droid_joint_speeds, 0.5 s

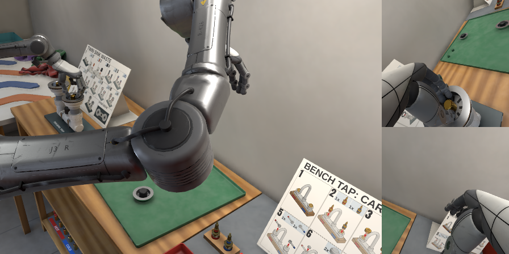R joints 89 54 -49 89 -110 94 -131, 667 -140 490, 0 0 -100, 100 0 0, 104, tips 9 -10 133, 25 112 135, 7 113 135, -11 113 131. L joints -25 74 24 113 89 -61 -18, 437 590 193, -2 0 -100, -91 42 2, 23, tips 15 -31 135, 26 -70 135, 7 -70 136, -11 -43 70. Torso joints 846. Base. Camera 239 -785 843, 42 75 -51, 88 -46 5

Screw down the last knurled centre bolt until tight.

[0.00, 0.00, 0.00, 0.00, 0.00, 0.00, 0.00, 0.00, 0.000, 0.000, 0.000, 0.000, 0.000, 0.000, 0.000, 0.000, 0.000, 0.000, 0.000, 0.000, 0.19, -0.26, -0.35, 0.42, -1.61, -0.63, 2.38, 0.86, 0.002, -0.012, 0.000, 0.001, 0.010, -0.001, 0.000, 0.012, 0.000, 0.000, 0.000, 0.002, 0.001, 0.000, 0.000, 0.000]
